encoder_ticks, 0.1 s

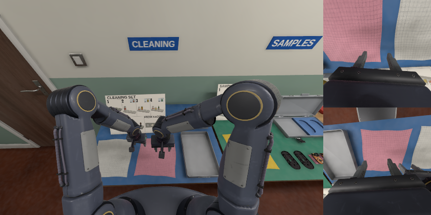R joints -30 37 5 116 -33 42 62, 352 -15 174, 4 -1 -100, -1 100 -1, 60. L joints -10 47 -5 112 -42 21 36, 440 132 72, 10 -5 -99, 18 98 -3, 60. Torso joints 590. Base. Camera 54 -2 805, 70 -2 -71, -2 -100 0
1701,2474,2110,3372,1672,2523,2754,60,1935,2587,1995,3327,1568,2291,2452,60,590,0,0,2048

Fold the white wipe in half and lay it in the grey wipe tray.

1634,2552,2112,3323,1677,2510,2818,60,2027,2573,2013,3292,1586,2333,2379,60,590,0,0,2048
